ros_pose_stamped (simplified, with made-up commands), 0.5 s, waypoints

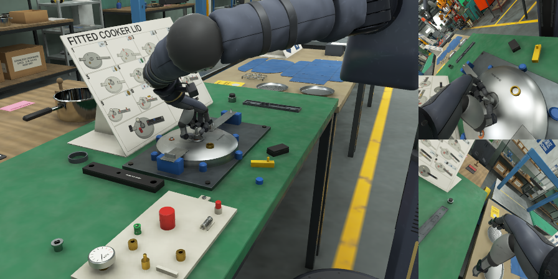R 417 -436 254, 0 0 -100, 100 0 0, 96, tips 15 -12 123, 21 106 124, 4 106 125, -13 107 122, -28 104 102. L 453 238 47, 0 1 -100, 17 99 1, 12, tips 18 -28 106, 18 -66 108, 6 -44 74, -10 -40 65, -21 -39 59. Camera -138 1005 457, 53 -75 -39, -82 -58 -1
right_pose: {position: {x: 0.4173, y: -0.4361, z: 0.2536}, orientation: {x: -0.707, y: -0.707, z: 0.000, w: 0.000}}
right_gripper: {position: 0.0960}
right_thumb: {thumb_x: 0.0149, thumb_y: -0.0120, thumb_z: 0.1231}
right_index: {index_x: 0.0211, index_y: 0.1056, index_z: 0.1242}
right_middle: {middle_x: 0.0039, middle_y: 0.1063, middle_z: 0.1253}
right_ring: {ring_x: -0.0125, ring_y: 0.1067, ring_z: 0.1216}
right_little: {little_x: -0.0282, little_y: 0.1044, little_z: 0.1022}
left_pose: {position: {x: 0.4528, y: 0.2384, z: 0.0474}, orientation: {x: -0.083, y: -0.997, z: -0.003, w: 0.002}}
left_gripper: {position: 0.0123}
left_thumb: {thumb_x: 0.0179, thumb_y: -0.0278, thumb_z: 0.1062}
left_index: {index_x: 0.0176, index_y: -0.0664, index_z: 0.1081}
left_middle: {middle_x: 0.0065, middle_y: -0.0437, middle_z: 0.0742}
left_ring: {ring_x: -0.0095, ring_y: -0.0399, ring_z: 0.0654}
left_little: {little_x: -0.0213, little_y: -0.0389, little_z: 0.0595}

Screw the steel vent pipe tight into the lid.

right_pose: {position: {x: 0.4173, y: -0.4364, z: 0.2535}, orientation: {x: -0.707, y: -0.707, z: 0.000, w: 0.000}}
left_pose: {position: {x: 0.4519, y: 0.2399, z: 0.0476}, orientation: {x: 0.286, y: -0.958, z: -0.002, w: 0.001}}
left_gripper: {position: 0.0119}
left_thumb: {thumb_x: 0.0179, thumb_y: -0.0273, thumb_z: 0.1065}
left_index: {index_x: 0.0177, index_y: -0.0656, index_z: 0.1080}
left_middle: {middle_x: 0.0065, middle_y: -0.0439, middle_z: 0.0736}
left_ring: {ring_x: -0.0095, ring_y: -0.0400, ring_z: 0.0657}
left_little: {little_x: -0.0208, little_y: -0.0389, little_z: 0.0590}
